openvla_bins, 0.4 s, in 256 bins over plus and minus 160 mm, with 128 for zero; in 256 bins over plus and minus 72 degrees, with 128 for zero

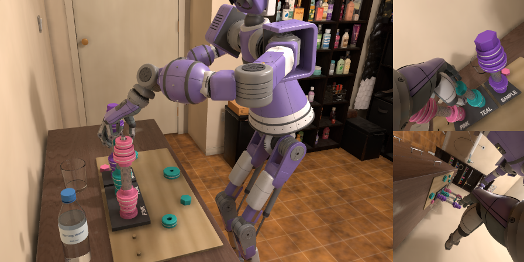R -173 -213 1571, -80 36 -48, 59 35 -72, 96, tips 15 -12 123, 21 106 124, 4 106 125, -13 107 122. L -232 30 1025, -2 91 42, 97 -9 23, 46, tips 15 -16 125, 24 -77 125, 6 -78 126, -10 -40 65. Base. Camera 677, 3 -91 -42

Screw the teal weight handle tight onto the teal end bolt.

128 128 128 128 128 128 255 128 128 128 128 128 128 128 128 128 128 128 128 127 128 127 130 54 94 123 128 128 128 128 128 128 128 128 128 128 128 129 128 128 128
